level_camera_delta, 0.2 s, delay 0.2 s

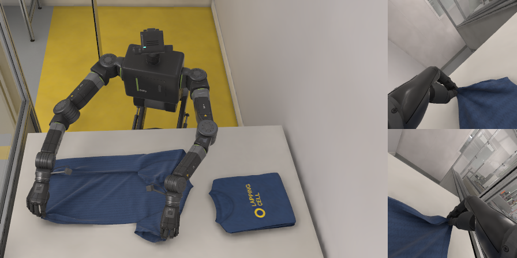R -511 1604 864, -3 94 -35, -9 -35 -93, 0, tips 12 45 125, 21 53 126, 4 49 127, -13 47 122, -28 49 109. L 1 1612 789, -3 96 -27, 12 27 95, 0, tips 15 -44 124, 22 -51 126, 7 -46 125, -13 -47 121, -27 -49 109. Base. Camera 2465, 6 76 65, 100 -8 0

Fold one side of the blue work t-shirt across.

R501509492497501501501t507536482i498478490m501488493r500500500l500500500 L500500500500500500501t504468482i497521490m498509495r500500500l500499500 B500500500
